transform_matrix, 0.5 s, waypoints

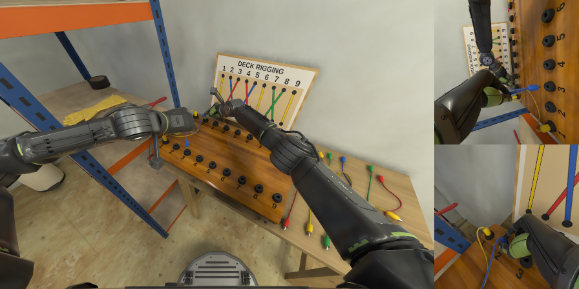R 742 56 80, 12 70 -71, 98 -20 -3, 2, tips 19 35 124, 16 58 125, 7 45 62, -10 43 56, -22 42 51. L 521 128 183, 69 24 -68, -33 94 -1, 0, tips 14 -45 125, 16 -54 126, 7 -45 63, -11 -43 56, -22 -42 51. Base. Head 0 46. Camera 105 1 526, 69 0 -72, 0 -100 0
right matrix: 0.168 0.978 0.122 0.742 0.686 -0.205 0.698 0.056 0.708 -0.033 -0.705 0.080; gripper: 0.002; thumb: 0.019 0.035 0.124; index: 0.016 0.058 0.125; middle: 0.007 0.045 0.062; ring: -0.010 0.043 0.056; little: -0.022 0.042 0.051
left matrix: -0.640 -0.329 0.694 0.521 -0.229 0.944 0.237 0.128 -0.733 -0.007 -0.680 0.183; gripper: 0.000; thumb: 0.014 -0.045 0.125; index: 0.016 -0.054 0.126; middle: 0.007 -0.045 0.063; ring: -0.011 -0.043 0.056; little: -0.022 -0.042 0.051
base: 0.000 0.000 0.000
head: -0.001 0.800

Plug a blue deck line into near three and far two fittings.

right matrix: 0.166 0.977 0.131 0.736 0.679 -0.210 0.703 0.062 0.715 -0.028 -0.699 0.067; gripper: 0.000; thumb: 0.020 0.072 0.105; index: 0.023 0.024 0.105; ring: -0.010 0.043 0.055; little: -0.021 0.042 0.051
left matrix: -0.639 -0.329 0.695 0.520 -0.227 0.944 0.238 0.126 -0.735 -0.006 -0.678 0.183; thumb: 0.020 -0.086 0.102; index: 0.025 -0.015 0.101; ring: -0.010 -0.042 0.056; little: -0.021 -0.041 0.052
base: 0.000 0.000 0.001
head: -0.009 0.796
